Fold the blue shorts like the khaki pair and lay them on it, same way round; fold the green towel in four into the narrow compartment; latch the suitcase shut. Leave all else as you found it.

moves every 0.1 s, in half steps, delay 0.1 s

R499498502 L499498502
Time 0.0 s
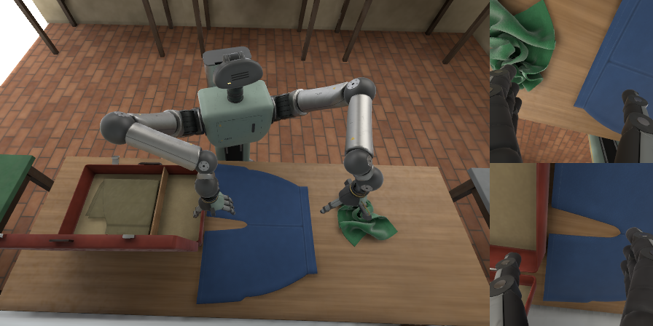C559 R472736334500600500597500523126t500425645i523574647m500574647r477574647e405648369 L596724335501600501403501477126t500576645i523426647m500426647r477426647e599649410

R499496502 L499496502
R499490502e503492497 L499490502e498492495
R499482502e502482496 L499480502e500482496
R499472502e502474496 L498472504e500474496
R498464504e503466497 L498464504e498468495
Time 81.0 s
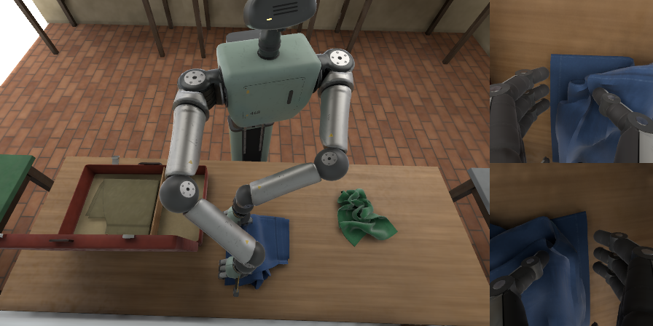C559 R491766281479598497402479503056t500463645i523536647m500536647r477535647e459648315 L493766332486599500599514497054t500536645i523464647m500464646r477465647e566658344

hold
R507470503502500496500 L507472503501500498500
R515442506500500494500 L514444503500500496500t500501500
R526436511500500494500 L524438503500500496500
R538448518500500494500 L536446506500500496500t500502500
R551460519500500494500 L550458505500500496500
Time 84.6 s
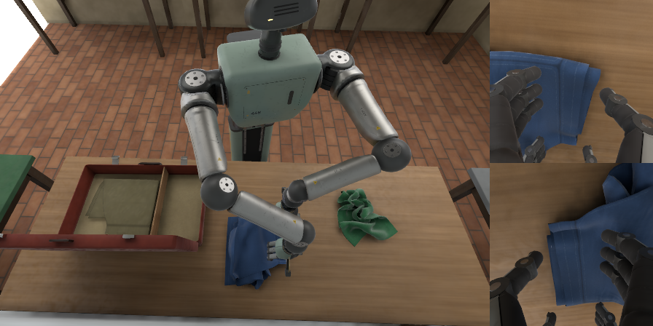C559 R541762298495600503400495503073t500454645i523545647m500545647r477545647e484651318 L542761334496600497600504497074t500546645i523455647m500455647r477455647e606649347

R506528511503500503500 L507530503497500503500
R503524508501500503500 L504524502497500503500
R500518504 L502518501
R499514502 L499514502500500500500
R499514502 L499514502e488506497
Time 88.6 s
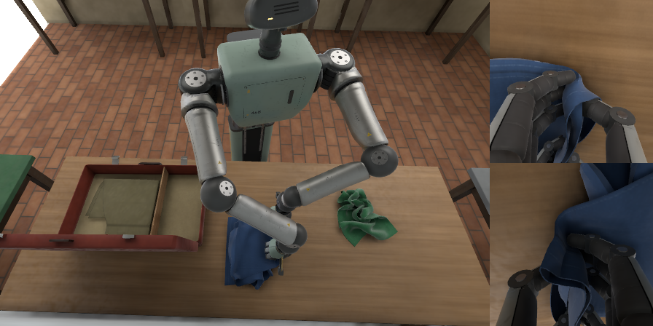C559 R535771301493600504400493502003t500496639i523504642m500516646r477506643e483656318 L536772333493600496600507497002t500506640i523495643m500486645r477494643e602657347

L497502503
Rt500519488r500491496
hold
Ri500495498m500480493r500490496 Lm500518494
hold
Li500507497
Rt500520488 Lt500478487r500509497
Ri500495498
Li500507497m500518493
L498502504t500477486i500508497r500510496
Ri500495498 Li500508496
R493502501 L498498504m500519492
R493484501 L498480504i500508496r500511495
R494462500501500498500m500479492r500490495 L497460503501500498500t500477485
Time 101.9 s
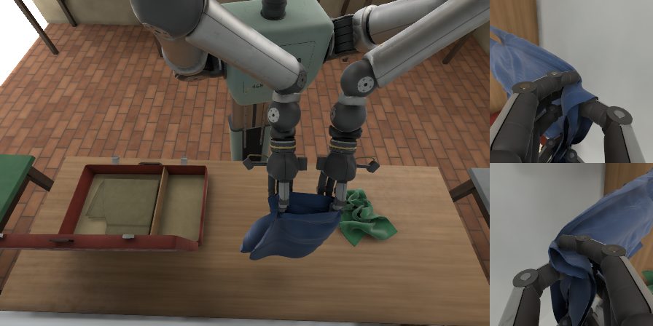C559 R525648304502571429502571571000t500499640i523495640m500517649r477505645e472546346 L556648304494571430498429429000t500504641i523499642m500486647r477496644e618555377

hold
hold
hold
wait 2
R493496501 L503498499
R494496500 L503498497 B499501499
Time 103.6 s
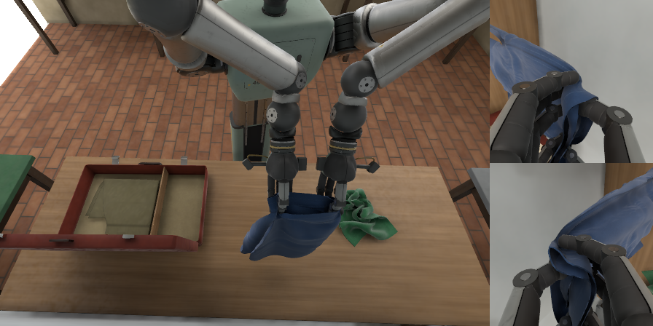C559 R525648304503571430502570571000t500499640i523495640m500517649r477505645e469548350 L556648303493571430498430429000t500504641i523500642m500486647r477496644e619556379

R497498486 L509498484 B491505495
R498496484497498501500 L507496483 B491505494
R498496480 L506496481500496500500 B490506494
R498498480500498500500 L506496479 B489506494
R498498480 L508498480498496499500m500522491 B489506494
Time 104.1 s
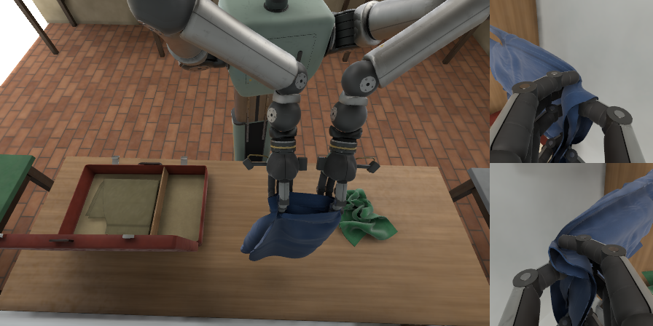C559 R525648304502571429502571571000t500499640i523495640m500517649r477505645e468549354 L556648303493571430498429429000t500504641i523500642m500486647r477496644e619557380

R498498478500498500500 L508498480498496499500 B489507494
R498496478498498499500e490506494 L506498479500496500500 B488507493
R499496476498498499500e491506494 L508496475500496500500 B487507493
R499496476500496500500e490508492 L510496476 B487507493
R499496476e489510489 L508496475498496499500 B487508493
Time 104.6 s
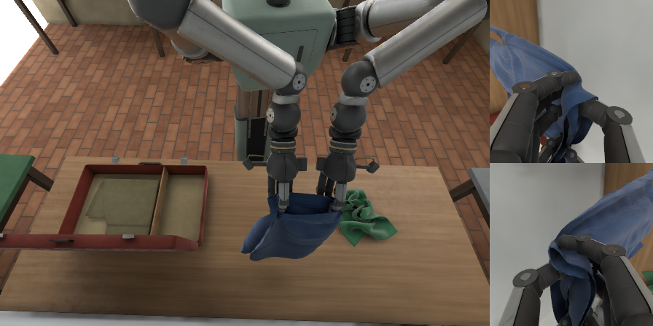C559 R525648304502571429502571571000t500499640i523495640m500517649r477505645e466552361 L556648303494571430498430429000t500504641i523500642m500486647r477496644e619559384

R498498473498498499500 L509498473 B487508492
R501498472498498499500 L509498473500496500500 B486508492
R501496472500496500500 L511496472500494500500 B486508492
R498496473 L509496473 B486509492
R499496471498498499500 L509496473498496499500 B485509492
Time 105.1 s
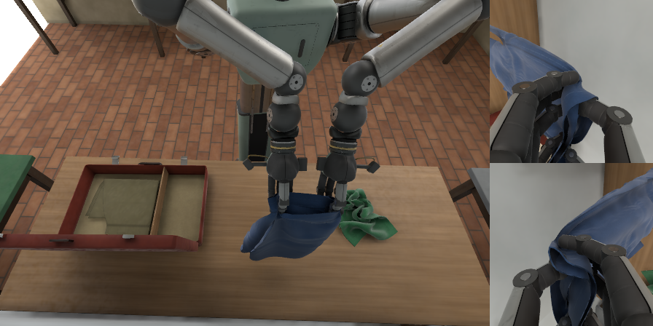C559 R525648304503571430502570571000t500499640i523495640m500517649r477505645e464554367 L556648303494571430498430429000t500504641i523500642m500486647r477496644e618560386

R501498470498498499500 L511498472497496501500e490506492 B485508492
R501498472499496502500 L511498472497496501500e490506492 B485508492
R499496471 L509496473498496499500e492510488 B485509492
R498498469498498499500 L508498469500494500500 B485509491
R501498470498496499500 L511496472 B485509491
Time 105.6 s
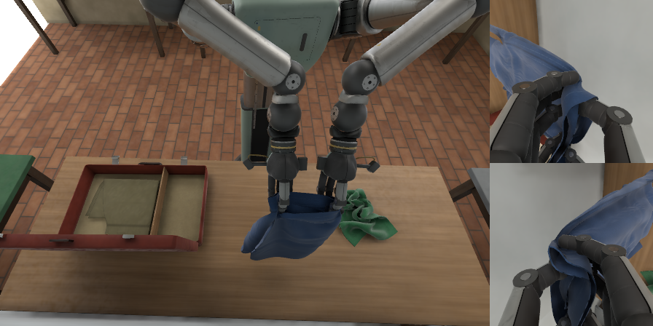C559 R525648304502571430502570571000t500499640i523495640m500517649r477505645e465557377 L556648304493571430498429429000t500504641i523500642m500486647r477496644e617562390

R501496470 L511496472500496500500 B485509492
R499496470500498500500 L510498470498496499500 B485509492
R501496472500496500500 L511498472498496499500 B485508491
R501498472 L511496474498496499500 B485508492
R499498471498498499500 L509496473498494499500 B485509492
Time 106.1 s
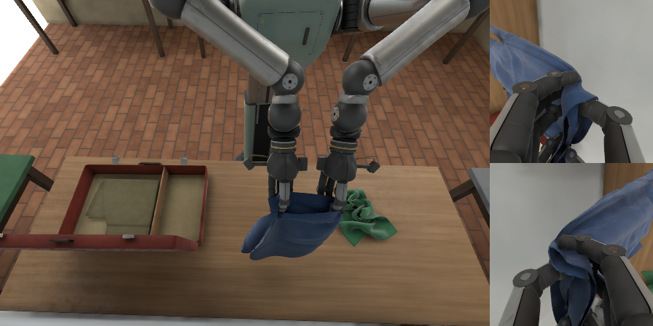C559 R525648304502571430501570571000t500499640i523495640m500517649r477505645e465560384 L556648304493571430498429429000t500504641i523500642m500486647r477496644e617564393

R499496471498498499500e507510494 L509496471 B486509492
R501496472500498500500 L511498472500496500500 B486508492
R502496473500496500500 L513498473500496500500 B486508492
R500498474 L511496474500496500500 B486508492
R497496475498498499500 L508496475498496499500 B487508493
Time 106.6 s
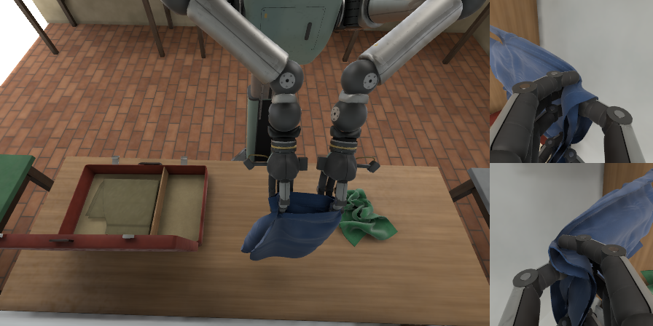C559 R525648304503571430502570571000t500499640i523495640m500517649r477505645e469563394 L556648304493571430498430429000t500504641i523500642m500486647r477496644e616567397

R499496476 L510496476498496499500 B488507493
R499498476500498500500 L510498476498496499500e486508492 B488507493
R499498476500496500500 L510496476 B488507493
R498496478 L509496478500496500500 B488507493
R499494480498498499500 L510496480500496500500 B489506494
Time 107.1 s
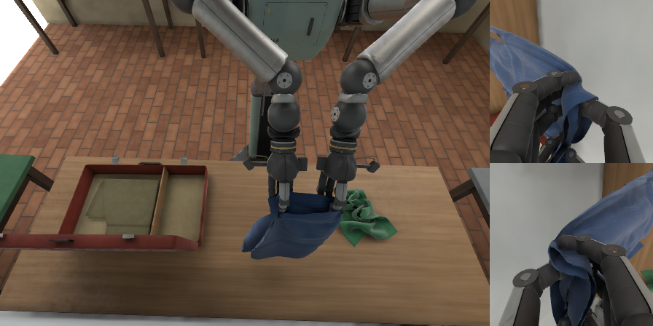C559 R525649304503571430502570571000t500499640i523495640m500517649r477505645e472565400 L556648304493571430497430429000t500504641i523500642m500486647r477496644e614568400

R499496480 L510496480497496501500 B489506494
R499498482 L510496480497496501500 B490506494
R498496484500498500500 L509498482 B491506495
R499496482 L509498482500496500500 B491505496
R498498484 L509498484 B491505495
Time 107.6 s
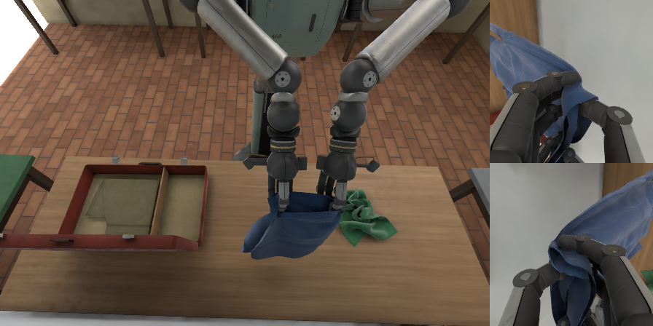C559 R525648304503571430502570571000t500499640i523495640m500517649r477505645e475568405 L556648304493571430498429429000t500504641i523500642m500486647r477496644e613570403

R498496488497498501500 L508494486 B492504495
R496494490 L507494488498498499500 B493504496
R496494490 L508496490 B494504497
R496498490 L508498490 B495503497
R499498491500500500500 L509498489500496500500 B495503497
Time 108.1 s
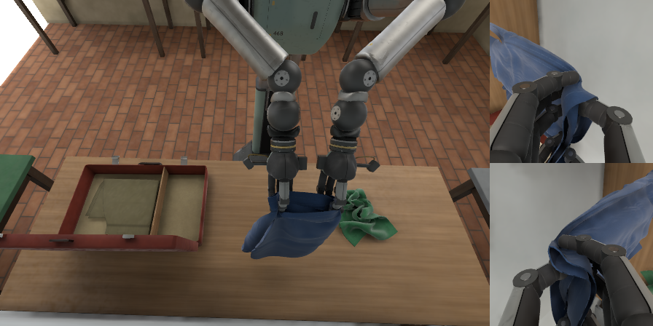C559 R525648305502571429501571571000t500499640i523495640m500517649r477505645e477569408 L556648304493571430498429429000t500504641i523500642m500486647r477496644e612571405

R497496492 L508498490 B496502498
R495496496 L507496494 B496502498
R496496498 L506494496 B497502498
L505496498
R495496502498500499500 L507496499 B499501499
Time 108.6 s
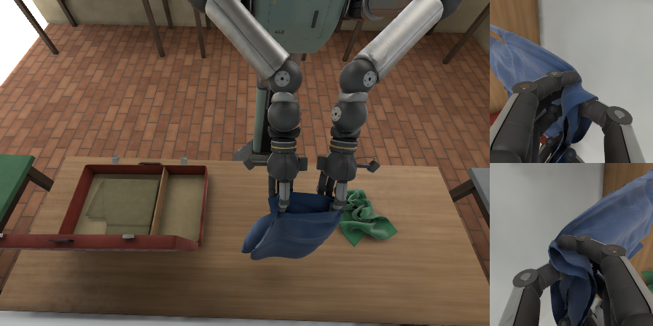C559 R525648304502571429502571571000t500499640i523495640m500517649r477505645e479571410 L556648304493571430498430429000t500504641i523500642m500486647r477496644e612572406

hold
R495498502500500500500
hold
hold
R500498504500500500500 L500498504500500500500
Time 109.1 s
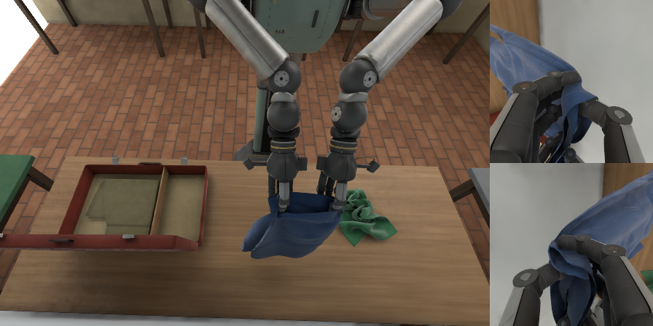C559 R525649304503571429502571571000t500499640i523495640m500517649r477505645e478571411 L556648304493571430498430429000t500504641i523500642m500486647r477496644e612573406

hold
hold
Rt500520486 Lr500510495
hold
hold
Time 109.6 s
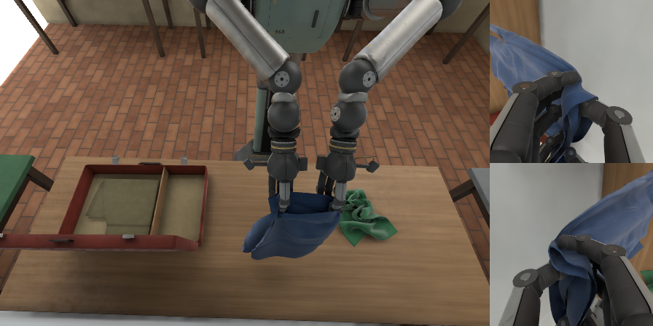C559 R525649304503571430501570571000t500500640i523495640m500517649r477504645e479571411 L556648304493571430498430429000t500503641i523500642m500486647r477497643e612573406

hold
hold
hold
hold
hold
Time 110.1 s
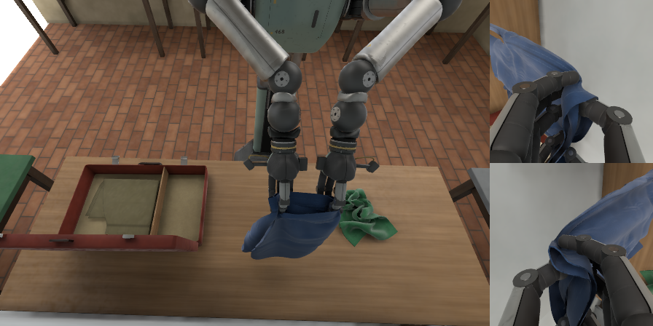C559 R525649304503571430501570571000t500500640i523495640m500517649r477504645e479571411 L556648304493571430498430429000t500503641i523500642m500486647r477497643e612573406

hold
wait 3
R513510488e512534481 L517510485e508530486
R527522472498502499500e524560469 L533526468497498501500e515548478
R530534469e528566468 L538536464e515552478
R525532476e525558476 L533534472498500499500e516548483
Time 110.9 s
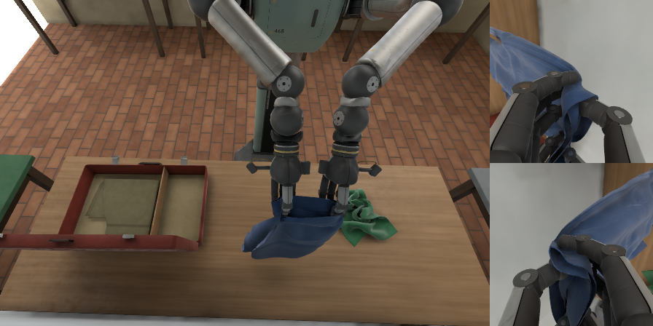C559 R529652301502571429502571571000t500500640i523495640m500517649r477504645e482579406 L559652300493571430498430429000t500503641i523500642m500486647r477497643e614579403

R518530488e518548482 L526530485
R512526496e517540485 L519526495
R504522502e513532488 L513522501i500506497
R500524506 L507524505
R494526515 L501528513
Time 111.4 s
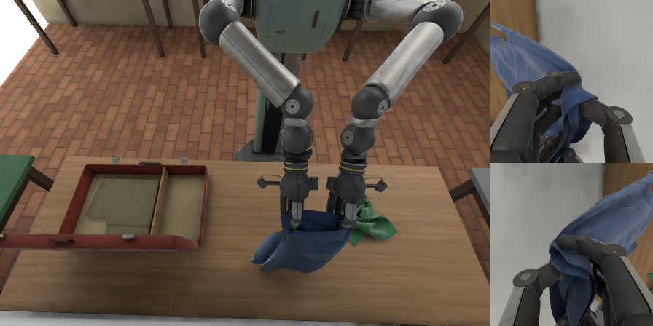C559 R534661297502571429502571571000t500500640i523495640m500517649r477504645e485588403 L564660296493571429498429429000t500503641i523500642m500486647r477497643e617585401

R488524523 L495528522
R484524534 L492526531
R483522541 L490524539
R483522543 L490522541
R482520538 L489522539
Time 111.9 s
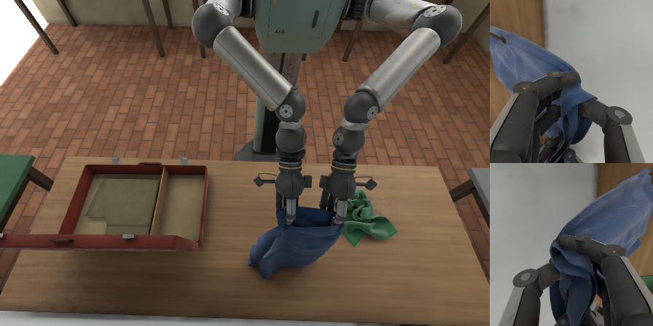C559 R531668304502570429502571571000t500500640i523495640m500517649r477504645e478588403 L562668303493571429498429429000t500503641i523500642m500486647r477497643e619587401

R481522536 L488524534
R481524536 L489524532
R481524536 L488522534
R481522536 L488522536
R480520537 L488522536
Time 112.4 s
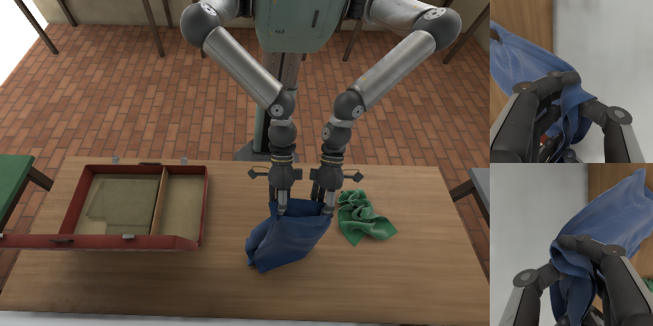C559 R528675312502571429502571571000t500500640i523495640m500517649r477504645e471589404 L558675312493571429498429429000t500503641i523500642m500486647r477497643e619589400

R482520538 L488522534
R483522536 L490524535
R486522535e488502504 L490524535
R488522536 L493524534
R490520535 L497522533e491508496
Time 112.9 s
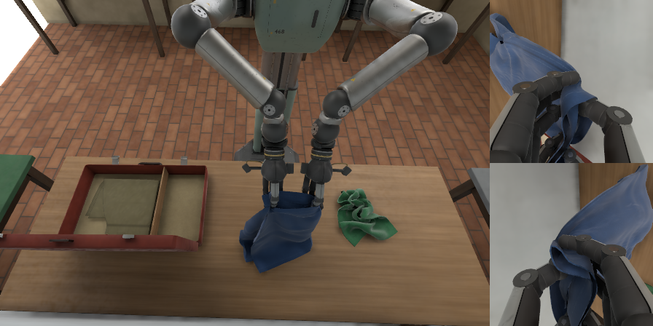C559 R524682321502571429502571571000t500500640i523495640m500517649r477504645e466590405 L554681320493570429498429429000t500503641i523500642m500486647r477497643e618592399

R492522536 L499524534
R494522536 L500524532
R494524536 L500526532
R493522534e483524500 L500524532
R493522532502500501500e478532500 L500524532502498501500
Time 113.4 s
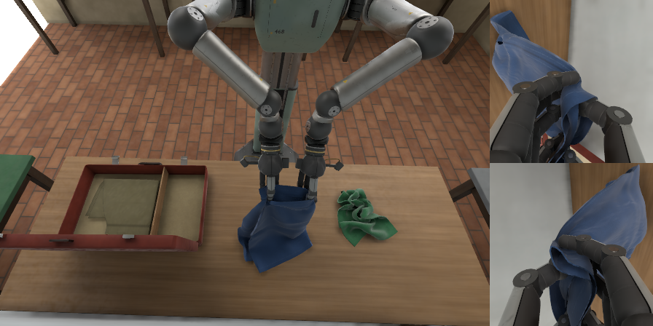C559 R522688329502571429502571571000t500500640i523495640m500517649r477504645e463593405 L553688328493571429498429429000t500503641i523500642m500486647r477497643e617594399

R495524535e483530500 L500524532
R495524535 L500526532503500499500
R495522533500500500500 L502526531
R497524533503500499500 L502524533
R497524533 L502524533
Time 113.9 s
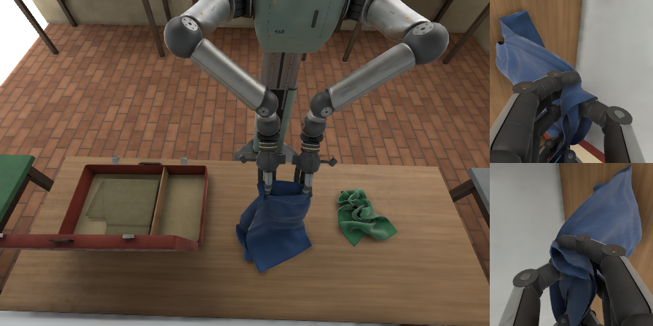C559 R521695337502572430502570572000t500500640i523495640m500517649r477504645e460599405 L552695336493572431498430428000t500503641i523500642m500486647r477497643e616597398

R496524535502500501500 L502526531503500499500
R497524533502500501500 L502526531
R497526533503500499500 L502526531503498499500
R497524533503500499500 L502528531
R499524534 L504526532503500499500e493514497
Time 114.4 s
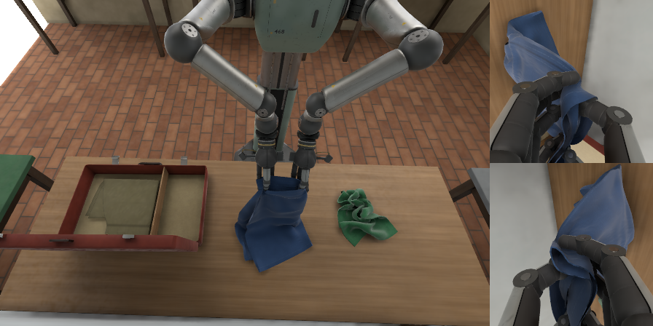C559 R521703345502573432502568573000t500500640i523495640m500517649r477504645e459603405 L551702344494573432498432427000t500503641i523500642m500486647r477497643e615602397

R501522530502500501500 L506524528504500500500e496510498
R500514522 L505514519
hold
L504500502
hold
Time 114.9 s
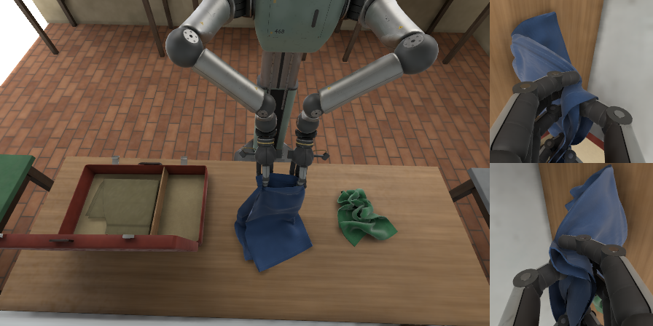C559 R521707350502574433502567574000t500500640i523495640m500517649r477504645e460605405 L551707349494574434498433426000t500503641i523500642m500486647r477497643e614603397

hold
hold
hold
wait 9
R499512519503500499500 L503512519500500500500
R498528536505500498500e492524499 L504528534504500500500
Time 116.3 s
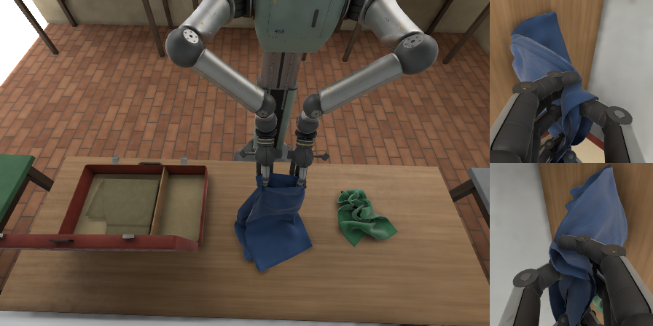C559 R521707350502574433502567574000t500500640i523495640m500517649r477504645e460605405 L551707349494574434498433426000t500503641i523500642m500486647r477497643e614603397

R500534543504500500500e486542503 L505536541
R498534542504500500500e486540503 L505536541504500500500
R498534542506500500500 L502536542506500500500
R498534542506500500500 L503536540507498499500
R500534543504500500500 L505536541505498498500
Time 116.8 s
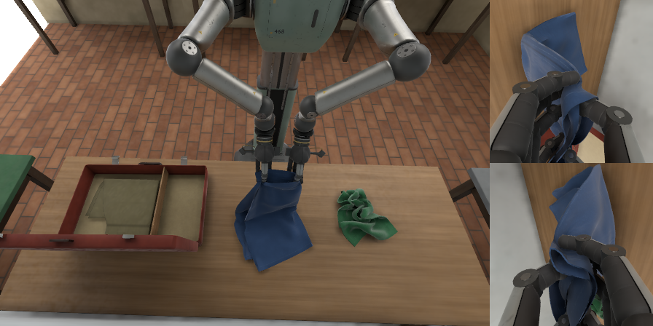C559 R521718361502578437502563578000t500500640i523495640m500517649r477504645e458614405 L551718360494578438498438422000t500503641i523500642m500485647r477497643e613610396

R500534543505500498500 L505536541504500500500
R500534543507500499500 L505536541506500500500
R500534543506500500500 L505536541506500500500e504532502
R500534543504500500500 L505536541505500498500e509548504
R500534543504500500500e495534507 L506536539505500498500
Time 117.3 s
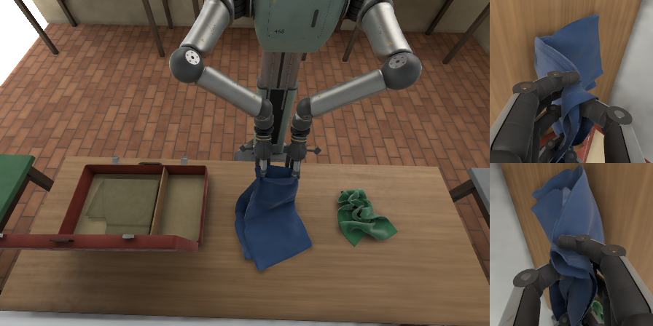C559 R521727371503581441502559581000t500500640i523494639m500518649r477504645e459621405 L551727371494581442497442419000t500503641i523500642m500485647r477497643e612619397

R500536543506500500500e487546512 L506536539506500500500
R500536543506500500500 L505536541506500500500
R500534543507500499500i500499500 L505536541504498500500
R500534543 L506536539504498500500
R500534541504500500500 L506536539505500498500
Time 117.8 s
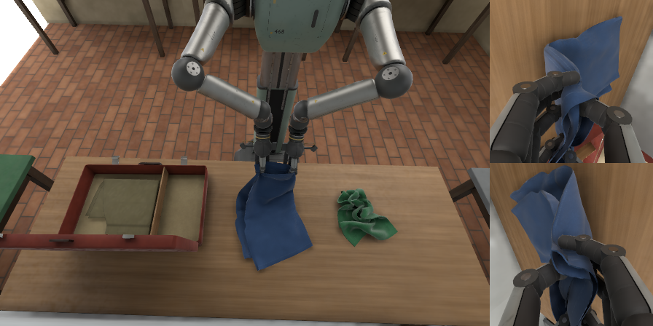C559 R521737381503584446502554584000t500500640i523494640m500518649r477504645e458630407 L552737381494584446498446416000t500503641i523501642m500485647r477497643e612628398

R500534543506500500500 L506536539507500499500
R500534543506500500500 L506536539e508536507
R500536541506500500500e495532511 L508536540504500500500e516546513
R500536541507500499500e486540518 L508536540506500500500e512540513
R500534543e490536515 L505536541506500500500e504530510
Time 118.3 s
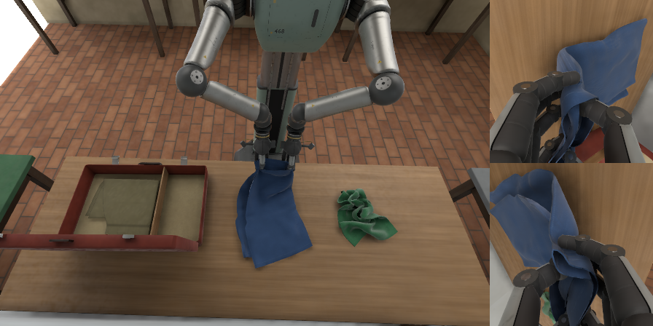C559 R522747392503587451502549587000t500500640i523494640m500518649r477504645e458639410 L552747391494587451497450413000t500503641i523501641m500485647r477497643e612638400

R500532543504500500500 L505536541505500498500
R500532543506500500500 L505534541505500498500
R500534543507500499500m500472488 L505534541506500500500
R500532543507500499500e494528515 L506534539506498500500e507532514
R500530543506500500500e489534521 L507534542506498500500e516542519
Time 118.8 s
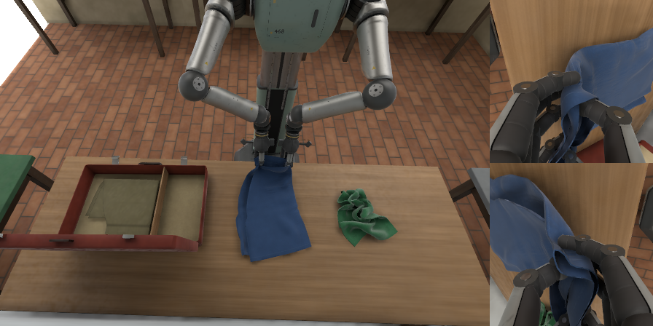C559 R522757402503589455502545589000t500500640i523494640m500517649r477504645e458647413 L552757401494589455497455411000t500503641i523501641m500485647r477497643e612646403

R500530543506500500500e492530519 L507532542507500499500e512536518
R502530544507500499500 L507532542507500499500
R499530545507500499500 L505532541506500500500
R499530545507500499500 L505530541506500500500
R500526543506500500500e498524514 L506528539507500499500e505528515
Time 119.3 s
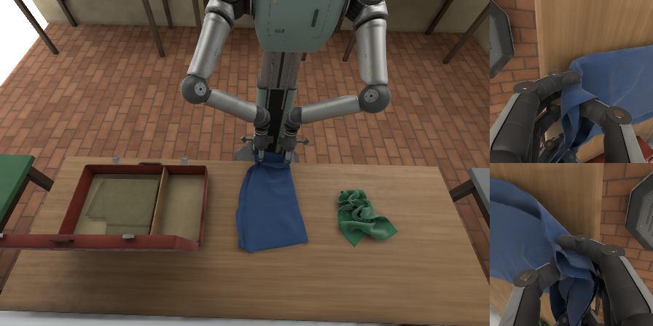C559 R522766413503592461503539592000t500500640i523494640m500517649r477504645e458654417 L553765412494592461497461408000t500503641i523501641m500485647r477497643e612654407

R499516528e495518513 L505518526e508522512
Rr500487494
R498498506
hold
hold
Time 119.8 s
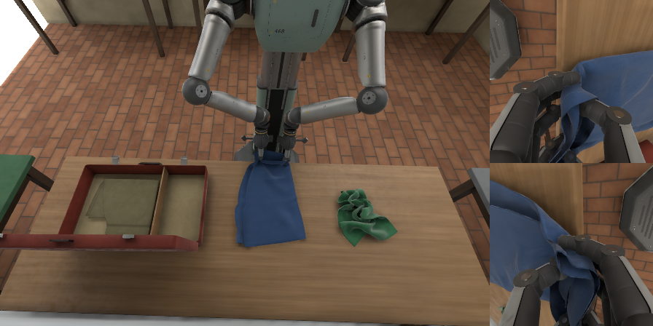C559 R522768416503592462502538592000t500500640i523494640m500517649r477504645e458657418 L553768416494593463497463407000t500503641i523501641m500485647r477497643e613657409

Rr500487493
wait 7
Rt500516489i500502500m500475489r500490494 Lt500481488i500502499m500520492r500507496
Rt500499499i500515505m500490495r500504500 Lt500499498i500489503m500506497r500493501
Rt500474505i500530507m500509498r500520502 Lt500523504i500474505m500488499r500478503
Rt500467505i500535506m500517497r500528502 Lt500533504i500469505m500481499r500472503
Rt500462504i500530503m500519498r500529501 Lt500536504i500469503m500478500r500474502
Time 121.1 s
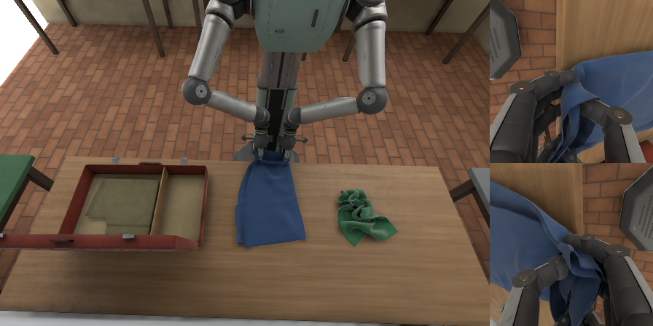C559 R522768416503593462502538593011t500491642i523511645m500520648r477514646e458657418 L553768415495593463497463407011t500510642i523487645m500482646r477485645e613657409

Rt500476502i500522501r500517500 Lt500530500i500482500m500486500r500485500
Rt500489500i500509500m500505500r500507500 Lt500516500i500492500m500495500r500493500
Ri500503500r500501500 Lt500509499i500499500r500498500
Ri500499500
Rm500499500 Lt500501500
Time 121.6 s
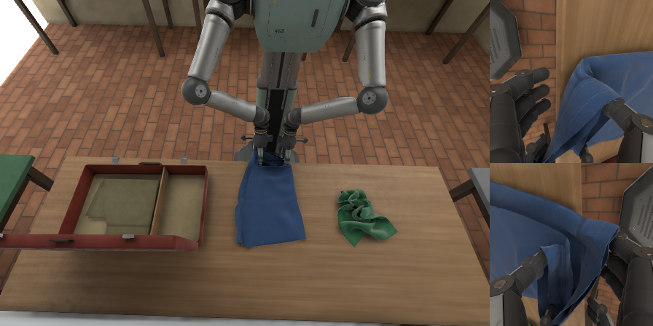C559 R522768416503593462503538593054t500463645i523535647m500535647r477535647e458657418 L553768415495593463497463407060t500543644i523465647m500465646r477466647e613657409

Lt500499500
Lt500497501
Lt500496501
Lt500495501
Lt500495501
hold
R501500503 L500498504t500498500
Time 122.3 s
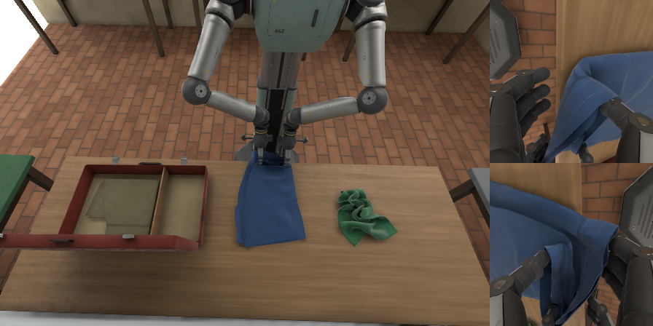C559 R522768416503593462503538593054t500463645i523535647m500535647r477535647e458657418 L553768415495593463497463407054t500537645i523466647m500465646r477466647e613657409

R500498515 L502498516
R501498530 L505498530
R499498539 L506498539
R499496539 L506498539
R498496536 L505498535
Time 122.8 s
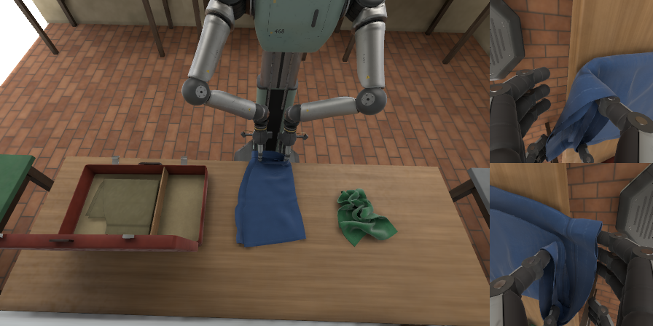C559 R522767424503593462503538593054t500463645i523535647m500535647r477535647e457659420 L554767423495593463497463407053t500536645i523466647m500465646r477466647e614660411

R497496533 L505496535499498497500
R497494533501502503500 L505492535502498496500
R499490534503502503500 L506490533
R499486534505502504500 L507488531503498497500
R498484532505502504500 L507484531504498495500
